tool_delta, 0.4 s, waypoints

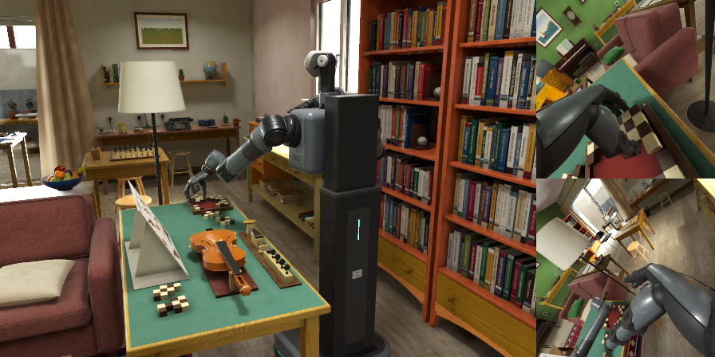R 139 199 2170, -79 32 -51, -43 30 85, 96, tips 17 -13 122, 29 106 124, 6 107 125, -18 107 121. L -379 610 2060, 0 100 1, 94 0 34, 57, tips 17 -9 124, 27 -82 125, 6 -82 125, -14 -43 56. Camera 661, -1 25 97, 100 2 0

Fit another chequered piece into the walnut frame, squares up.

R500500500 L500501505500500500485t501484499i499509500m500507499r500500500
